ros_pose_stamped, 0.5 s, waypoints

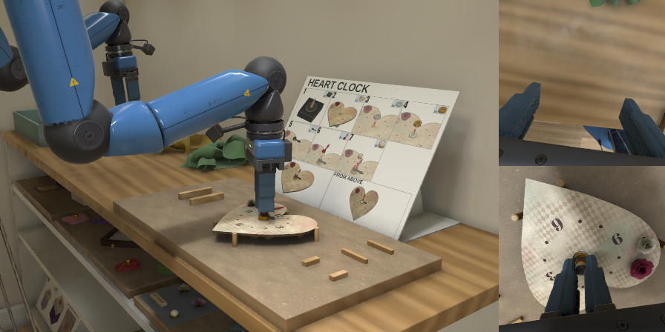R 425 -352 74, 0 0 -100, 67 74 0, 13. L 602 212 191, 6 -5 -100, -35 -94 3, 94. Base. Camera -329 -886 384, 77 58 -25, 60 -80 -1
right_pose: {position: {x: 0.4246, y: -0.3515, z: 0.0740}, orientation: {x: 0.358, y: 0.934, z: 0.001, w: 0.000}}
right_gripper: {position: 0.0128}
left_pose: {position: {x: 0.6016, y: 0.2122, z: 0.1912}, orientation: {x: 0.984, y: -0.175, z: 0.036, w: 0.019}}
left_gripper: {position: 0.0940}
base: {forward: 0.0000, left: 0.0000, turn_left: 0.000}

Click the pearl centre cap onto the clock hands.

right_pose: {position: {x: 0.4244, y: -0.3512, z: 0.0752}, orientation: {x: 0.358, y: 0.934, z: 0.001, w: 0.000}}
right_gripper: {position: 0.0000}
left_pose: {position: {x: 0.6013, y: 0.2126, z: 0.1915}, orientation: {x: 0.984, y: -0.175, z: 0.037, w: 0.019}}
base: {forward: -0.0001, left: -0.0001, turn_left: 0.000}
